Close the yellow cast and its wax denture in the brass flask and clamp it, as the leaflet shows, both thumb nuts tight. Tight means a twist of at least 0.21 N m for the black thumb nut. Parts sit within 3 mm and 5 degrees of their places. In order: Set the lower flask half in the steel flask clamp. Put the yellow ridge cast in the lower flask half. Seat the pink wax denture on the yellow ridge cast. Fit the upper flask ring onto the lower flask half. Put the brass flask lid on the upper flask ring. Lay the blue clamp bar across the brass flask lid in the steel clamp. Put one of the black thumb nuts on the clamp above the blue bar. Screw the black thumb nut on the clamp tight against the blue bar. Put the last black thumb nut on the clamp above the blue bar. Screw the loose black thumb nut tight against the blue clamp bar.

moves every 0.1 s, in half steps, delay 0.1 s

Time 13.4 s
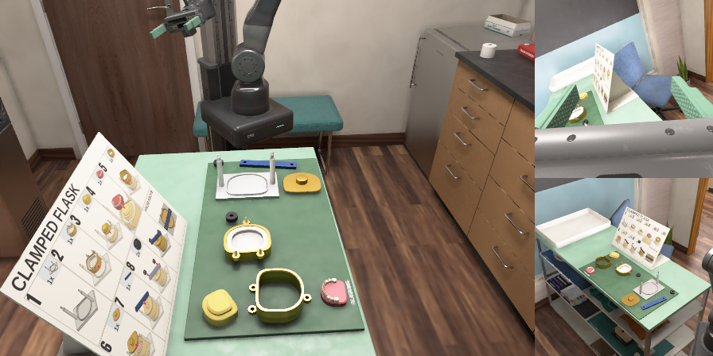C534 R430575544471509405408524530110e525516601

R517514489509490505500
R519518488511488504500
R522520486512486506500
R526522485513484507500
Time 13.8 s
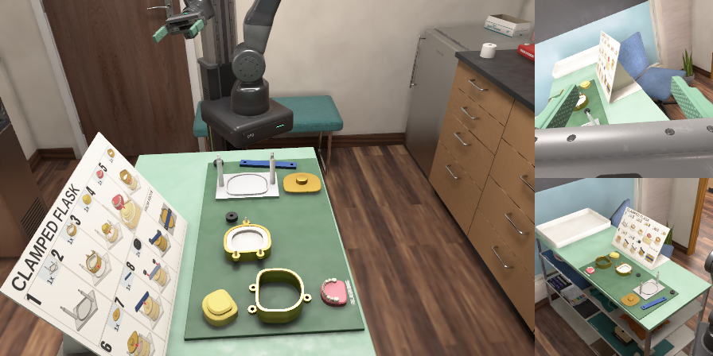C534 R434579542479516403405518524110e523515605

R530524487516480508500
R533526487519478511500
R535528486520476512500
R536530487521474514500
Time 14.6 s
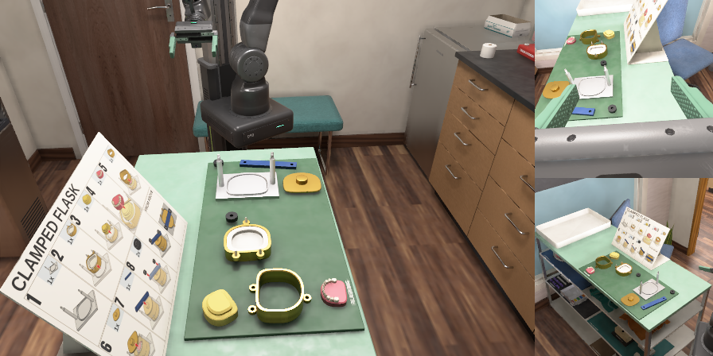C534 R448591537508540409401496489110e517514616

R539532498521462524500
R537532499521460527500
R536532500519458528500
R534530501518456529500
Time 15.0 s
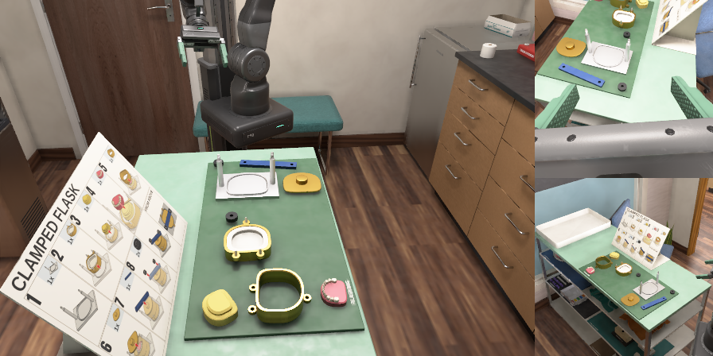C534 R457598537524557421411482459110e511513622

R530528502517456532500
R527524502516454533500
R524522502514450535500
R519520498511448537500
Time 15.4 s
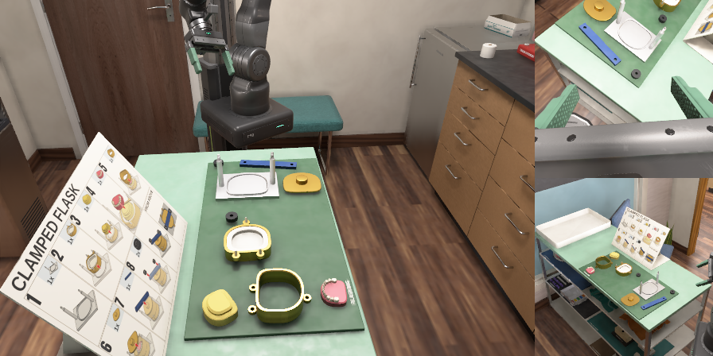C534 R464605537533575442442468425110e503512626

R516516495508448537500
R517512492508446537500
R516508488505444539500
R516504482502444539500
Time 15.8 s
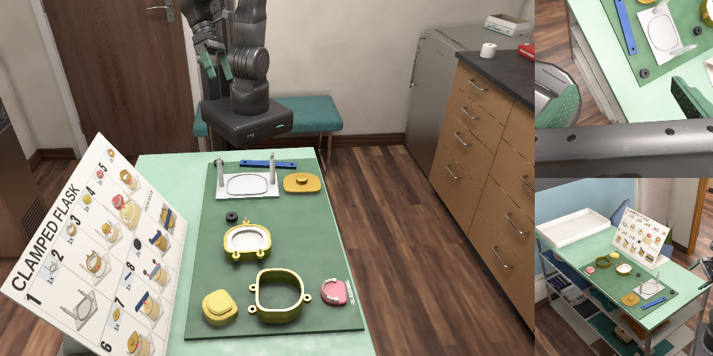C534 R467607536531586458481463409110e494511628

R517500479502444539500
R518496474500444538500
R520490467497442538500
R527488463494442535500
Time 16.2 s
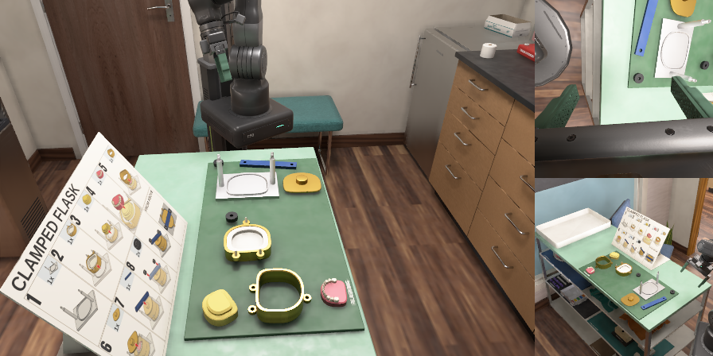C534 R471607530518594470539466415110e486511627

R539486462492442532500
R551486465491444527500
R565488470489446521500
R576490474489446516500
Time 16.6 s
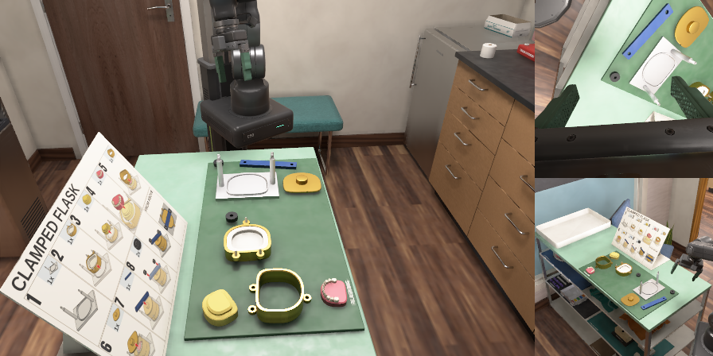C534 R482604522510595470577474443110e479510625

R581492480490448513500
R585492485490450510500
R585492492489450509500
R584492498488452507500
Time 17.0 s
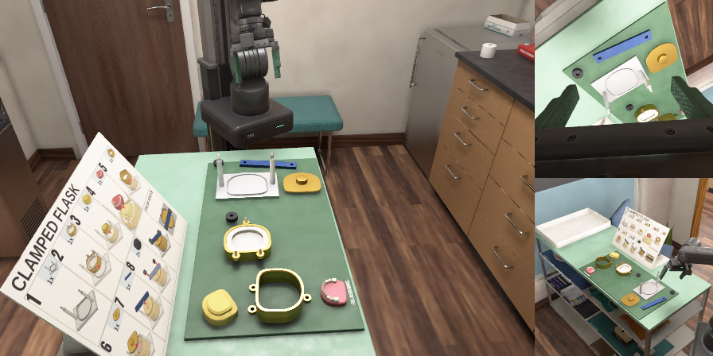C534 R500602519513593467596479479110e474510621

R582492502488454507500
R579492507491456507500
R576494509489458506500
R574494513491458505500
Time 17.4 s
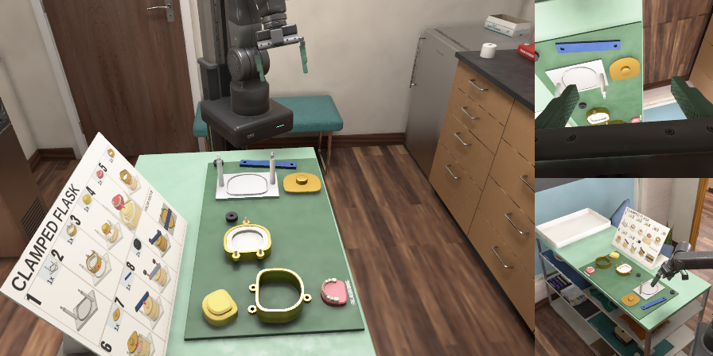C534 R518600520519591464598485514110e470509618

R571492516491460505500
R568492518491464505500
R562494520491468505500
R557494521491470502500
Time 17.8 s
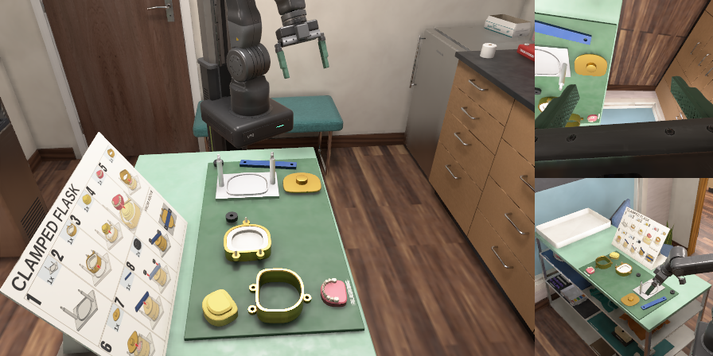C534 R533598524525590464590492542110e469509614

R552494521493472501500
R546494520494474502500
R542494521494476502500
R536496520494478502500
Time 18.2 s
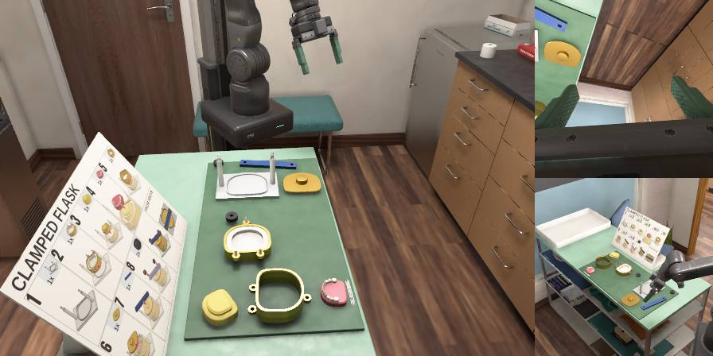C534 R542597528530589464581496558110e468509612

R529496518496482501500
R525496513496486501500
R520498510496490501500
R515500509497492500500
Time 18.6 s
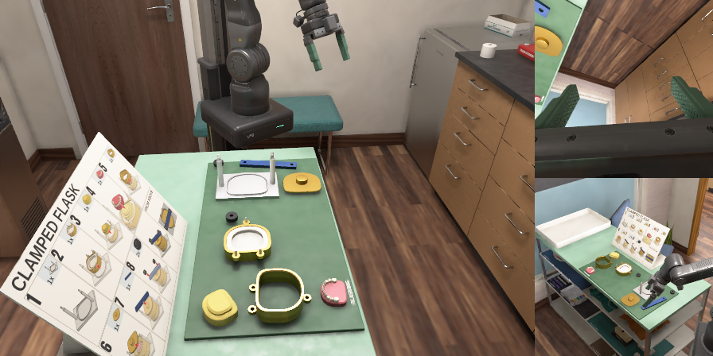C534 R548596532533588465573500568110e467509610

R508500507499494498500
hold
hold
R502498499
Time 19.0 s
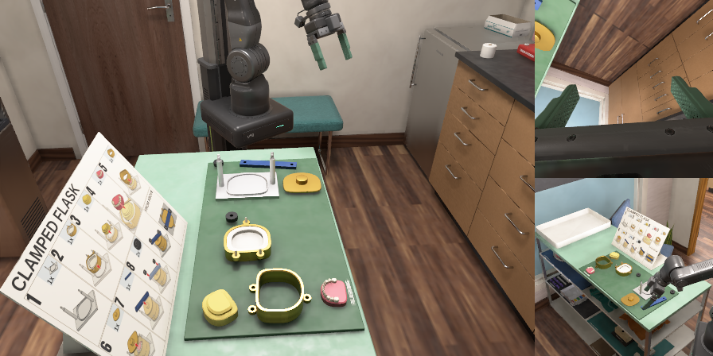C534 R550596533535587465571500570110e467509610

hold
R500500500
B500501499
B501504496
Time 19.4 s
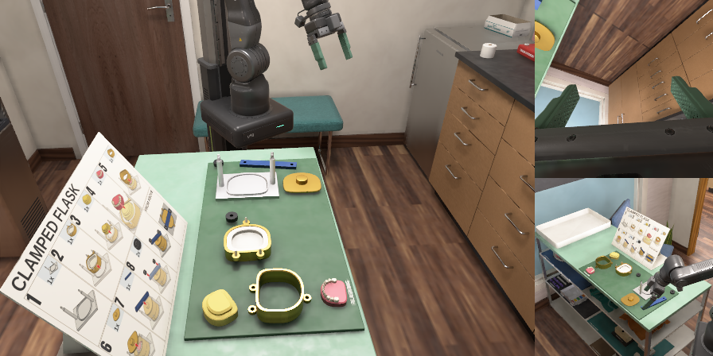C534 R550596533535587465571500570110e467509611

B502508491
B503512486
B504516481
B505519476
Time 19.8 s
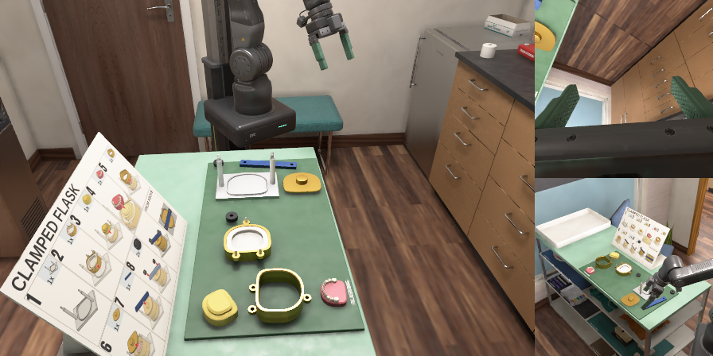C534 R551596532533587464574500567110e472509612

B507523472
B508527468
B509531463
B510535458
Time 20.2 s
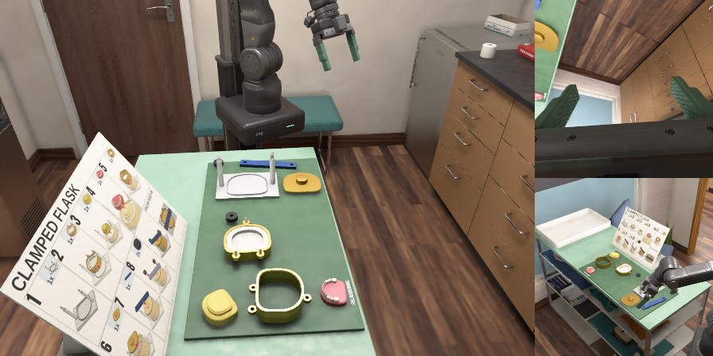C534 R555596528530587461580500560110e483509616

B511538454
B512542451
B513545447
B514547443
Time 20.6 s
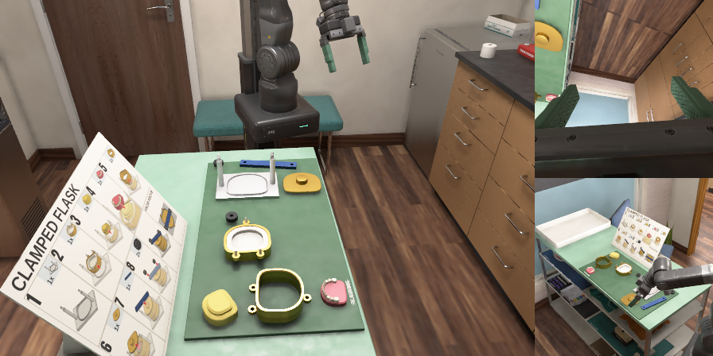C534 R559596522523587457588500547110e502509620

B515550439
B517553436
B518556433
B518558430
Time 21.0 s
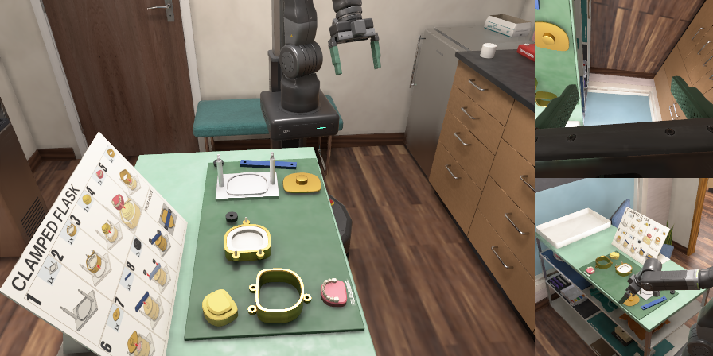C534 R563596513515587453596500529110e526509620

B519560427
B520562425
B520564423
B521566421
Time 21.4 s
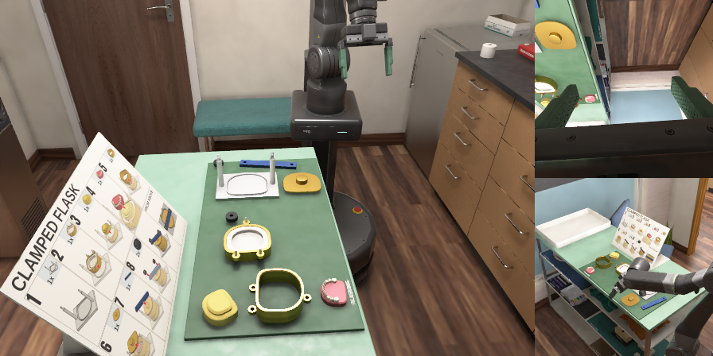C534 R566596502503587451600500506110e554509615

B522567419
B523568417
B523569416
B523570415
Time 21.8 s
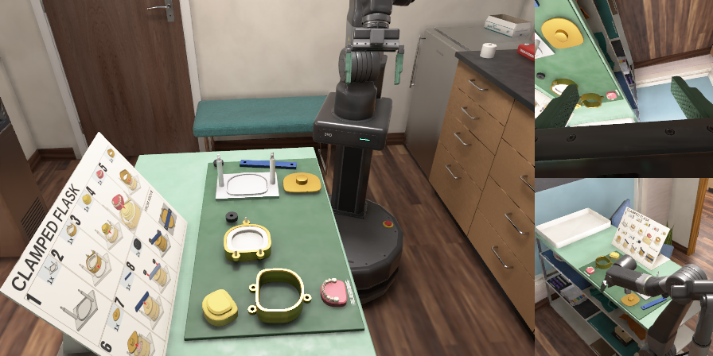C534 R566596488489587452598500478110e583509602

B523570415
B523571415
B523571414
B524571414
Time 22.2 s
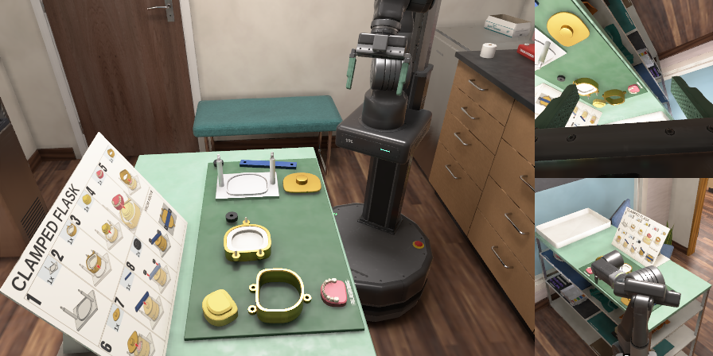C534 R563596477479587456590500456110e608509581

B524570415
B523570416
B522569416
B522568417
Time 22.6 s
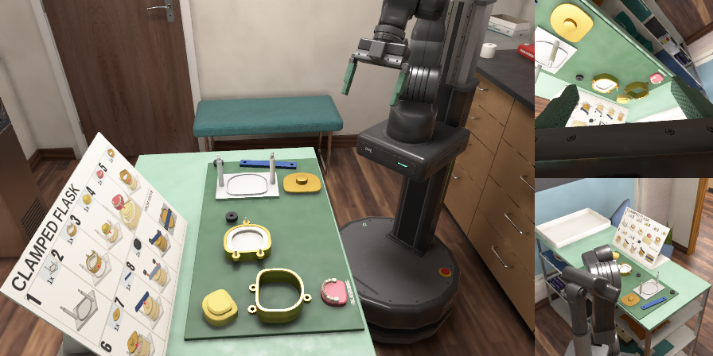C534 R555596464467587464573500432110e627509554

B522566419
B521565421
B521564423
B520562425
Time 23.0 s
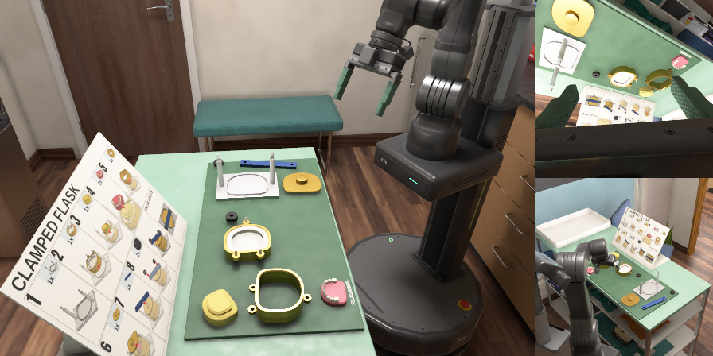C534 R546596456459587473555500416110e638509525

B519560428
B518558431
B517555433
B516552436
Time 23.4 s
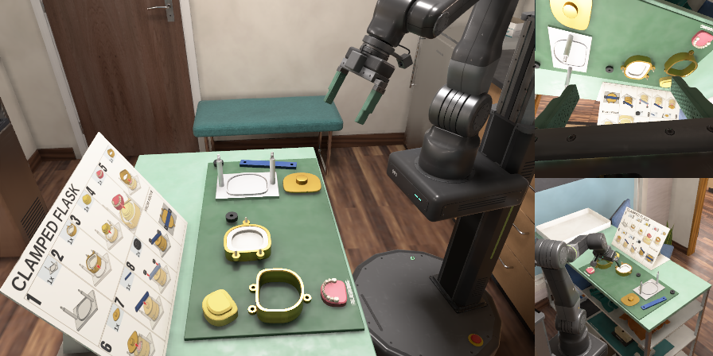C534 R537596450454587482536500407110e641509499

B515550440
B514547444
B513544447
B512541451
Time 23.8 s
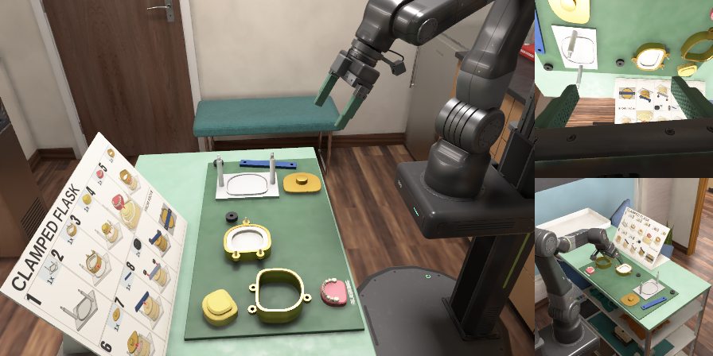C534 R530596448452587489522500402110e640509477

B511538455
B510534459
B509531463
B508527468
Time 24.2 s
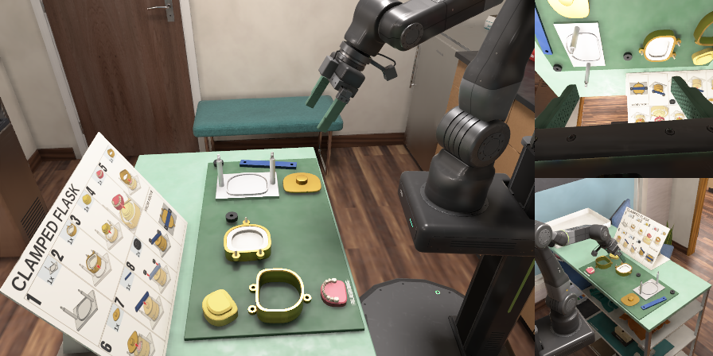C534 R523596446451587496508500400110e636509461

B506523473
B505519477
B504515482
B503511487
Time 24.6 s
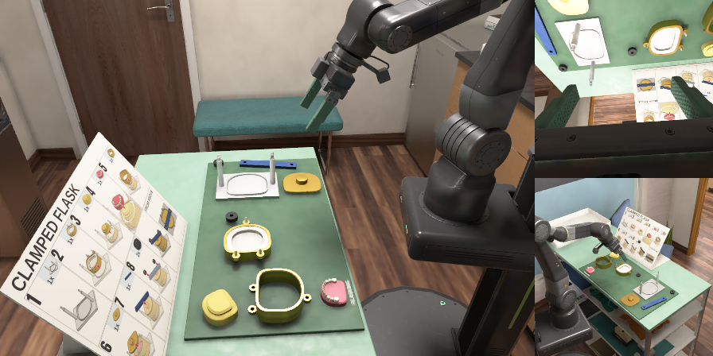C534 R520596446451587499502500400110e633509453

B502507491
B501504496
hold
hold
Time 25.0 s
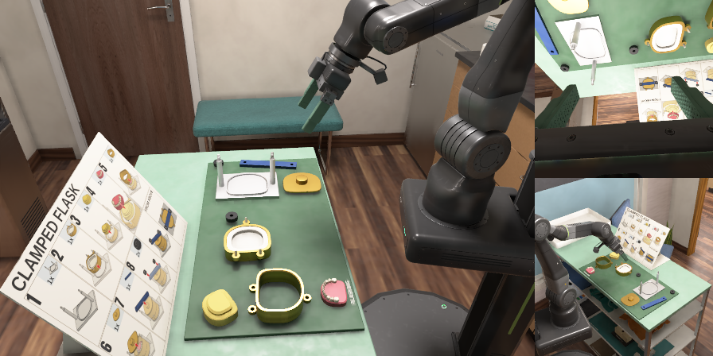C534 R519596446451587500500500400110e633509451

hold
R500502500
R500510500e500510500
R500524500e500526500
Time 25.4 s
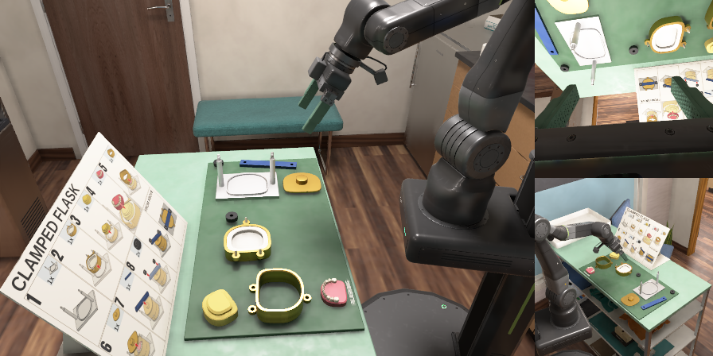C534 R519597446451587500500500400110e632510451

R500536500e500538500
R500546500e497540500
R500550500e494540499
R498546501e497540500
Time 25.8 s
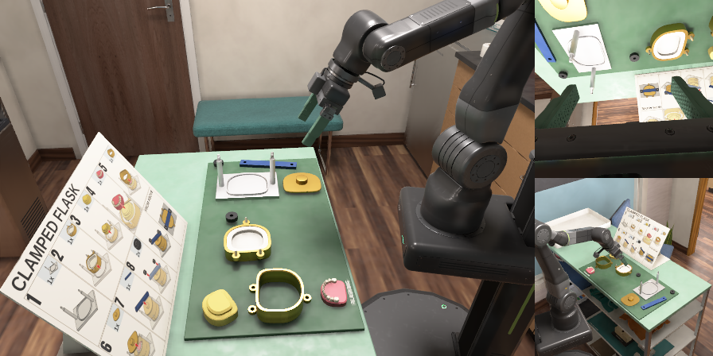C534 R519608446451587500500500400110e632518450

R500544500e499542498
R500542500e500542500
R500538500e500542500
R500540500e500540500
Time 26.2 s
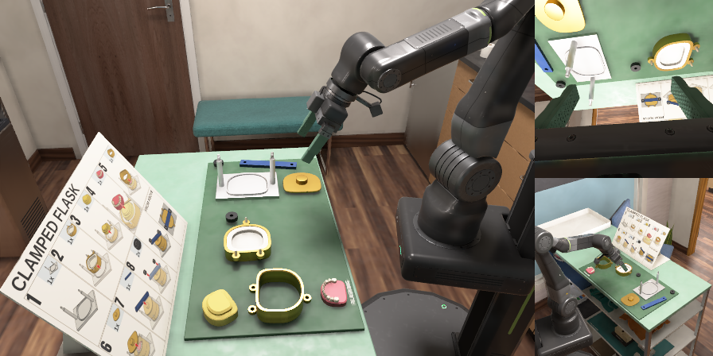C534 R519617446451587500500500400110e632527450

R500540500e500540500
R500540500e500540500
R500538500e503540500
R501536502e503540500
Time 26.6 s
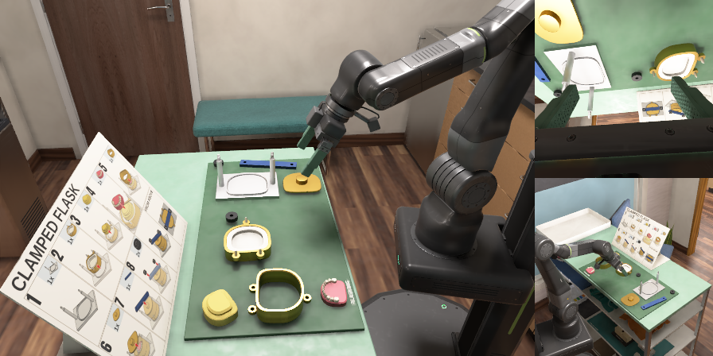C534 R519625446451587500500500400110e632536450

R500528500e506540501
R500516500e506530501
hold
hold
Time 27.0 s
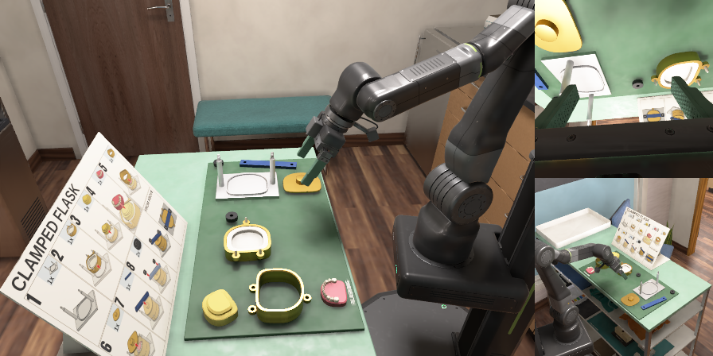C534 R519629446451587500500500400110e633542451

hold
hold
hold
R487506487500514500500
R475510471501530502500
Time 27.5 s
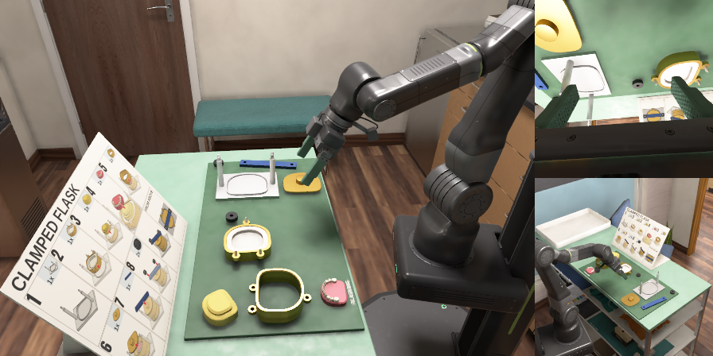C534 R518630445451587502496500400110e631542451

R463514455500544503500
R455516446501556504500
R450520440501562504500
R448520437501564504500
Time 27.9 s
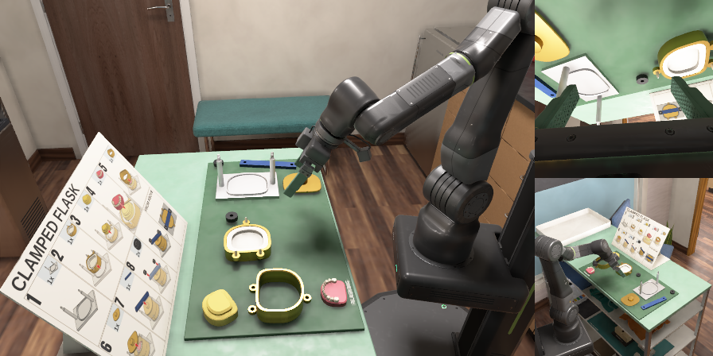C534 R511632435453586520463501407110e613540445

R450520435501566504500
R452520436501566504500
R454520437502566503500
R454520437502566503500
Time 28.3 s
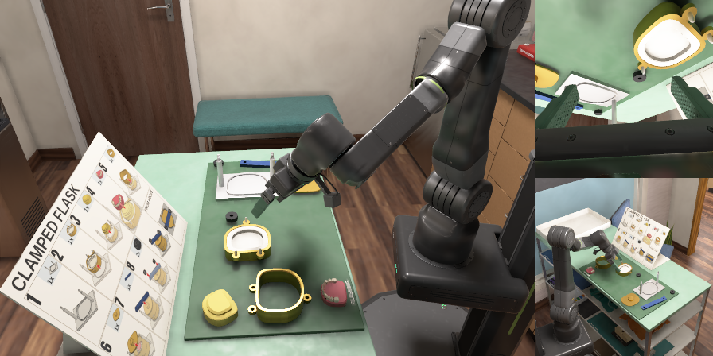C534 R498637419468584544419500442110e589545428

R455520436502564503500
R459518438503560500500
R467514447503550500500
R475510461501538502500
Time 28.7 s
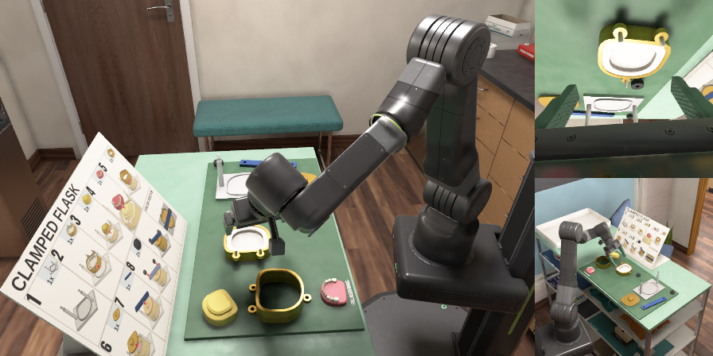C534 R489642405491582556401500483110e569556412

R490506480501522502500
hold
hold
hold
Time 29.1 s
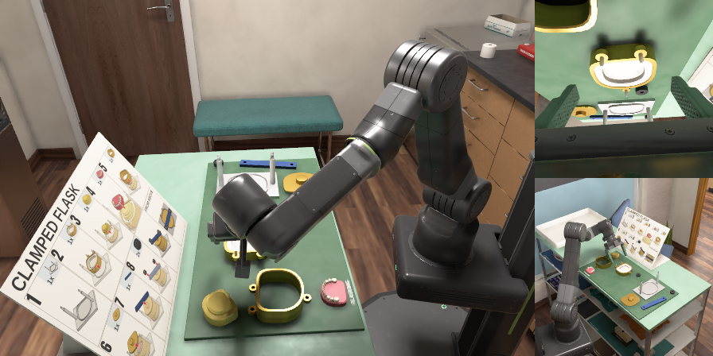C534 R488643402496582557400500493110e565560408

R501498502
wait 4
R502496503
hold
hold
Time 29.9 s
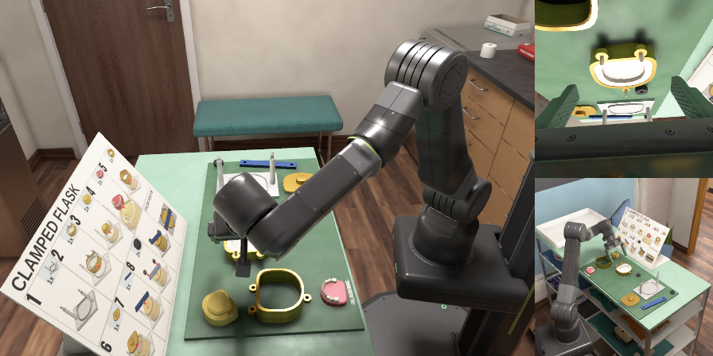C534 R488642403496582557400500492110e566559409

hold
R502512509
R502526516
R501542524
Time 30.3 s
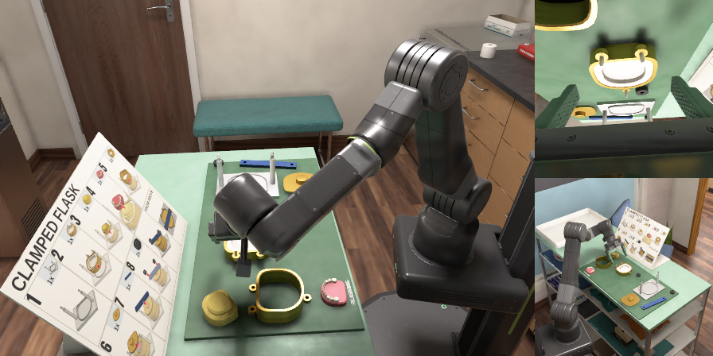C534 R488645404496582557400500493110e565560409

R499550528
R499548528
R500540526
R501528517
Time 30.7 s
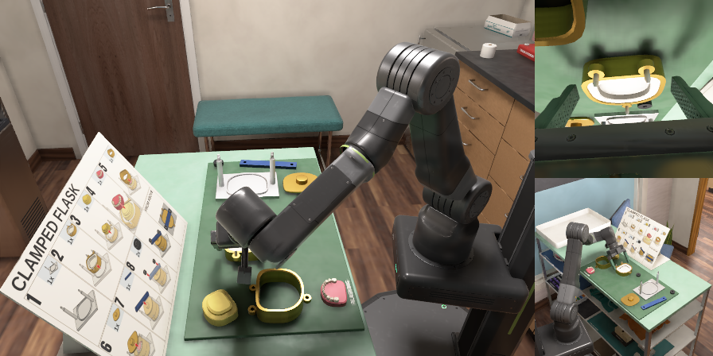C534 R487655410496582557400500493110e562561409

R501516512
hold
R502500503
R503498500497500500460
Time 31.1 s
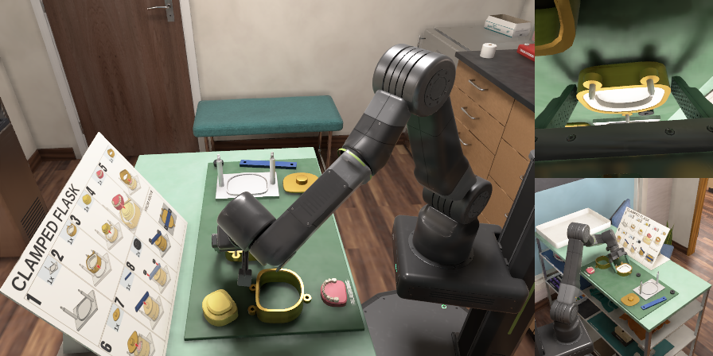C534 R487658411496582557400500492110e561562410

R503498500497500500460
R501498502500500500460
hold
R501498502500500500460
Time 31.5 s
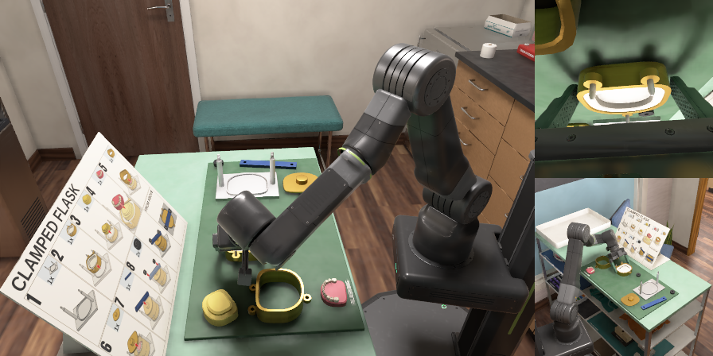C534 R487658411496582557400500493104e561562410

R501498502500498500490
R501498502500498500490
R501498502500500500490
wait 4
R502486509
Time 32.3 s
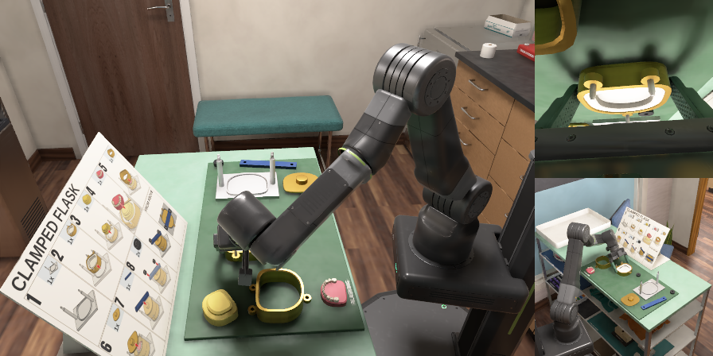C534 R487658411496582557400500492104e561562410

R502474522
R500458546
R500448568501502502500
R499452590
